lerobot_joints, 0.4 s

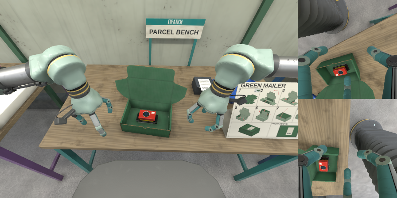R joints 102 51 -100 129 -110 96 78, 372 -194 240, -5 9 -99, -86 50 9, 69, tips 0 -60 147, 29 17 147, -29 17 147. L joints 85 49 -79 130 -121 114 133, 369 188 238, -5 -9 -99, 0 100 -9, 100, tips 0 58 147, 50 -29 147, -50 -28 147. Torso joints 427. Base. Head 0 48. Camera 104 2 660, 67 0 -75, 0 -100 0
{"right_j1.pos": 101.9, "right_j2.pos": 50.8, "right_j3.pos": -99.9, "right_j4.pos": 129.2, "right_j5.pos": -109.9, "right_j6.pos": 96.3, "right_j7.pos": 78.1, "right_grip.pos": 48, "right_thumb_x.pos": 0.0, "right_thumb_y.pos": -59.8, "right_thumb_z.pos": 146.7, "right_index_x.pos": 29.0, "right_index_y.pos": 17.1, "right_index_z.pos": 147.2, "right_middle_x.pos": -29.2, "right_middle_y.pos": 17.1, "right_middle_z.pos": 146.9, "left_j1.pos": 85.4, "left_j2.pos": 49.4, "left_j3.pos": -78.9, "left_j4.pos": 129.9, "left_j5.pos": -121.4, "left_j6.pos": 113.6, "left_j7.pos": 133.1, "left_grip.pos": 70, "left_thumb_x.pos": 0.0, "left_thumb_y.pos": 58.5, "left_thumb_z.pos": 146.5, "left_index_x.pos": 50.3, "left_index_y.pos": -29.1, "left_index_z.pos": 146.8, "left_middle_x.pos": -50.1, "left_middle_y.pos": -28.4, "left_middle_z.pos": 146.7, "t1.pos": 426.8, "forward.pos": 0.0, "left.pos": 0.0, "turn_left.pos": 0.0, "pan.pos": 0.0, "tilt.pos": 48.0}

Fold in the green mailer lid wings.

{"right_j1.pos": 102.0, "right_j2.pos": 51.2, "right_j3.pos": -100.0, "right_j4.pos": 129.4, "right_j5.pos": -109.9, "right_j6.pos": 96.2, "right_j7.pos": 77.9, "right_grip.pos": 48, "right_thumb_x.pos": 0.0, "right_thumb_y.pos": -59.6, "right_thumb_z.pos": 146.7, "right_index_x.pos": 28.9, "right_index_y.pos": 16.9, "right_index_z.pos": 147.2, "right_middle_x.pos": -28.8, "right_middle_y.pos": 17.6, "right_middle_z.pos": 146.9, "left_j1.pos": 85.5, "left_j2.pos": 49.0, "left_j3.pos": -78.9, "left_j4.pos": 130.1, "left_j5.pos": -121.5, "left_j6.pos": 113.8, "left_j7.pos": 133.6, "left_grip.pos": 70, "left_thumb_x.pos": 0.0, "left_thumb_y.pos": 58.9, "left_thumb_z.pos": 146.5, "left_index_x.pos": 50.0, "left_index_y.pos": -29.0, "left_index_z.pos": 146.8, "left_middle_x.pos": -50.4, "left_middle_y.pos": -28.7, "left_middle_z.pos": 146.7, "t1.pos": 426.8, "forward.pos": 13.9, "left.pos": 70.1, "turn_left.pos": -6.6, "pan.pos": 0.0, "tilt.pos": 48.0}
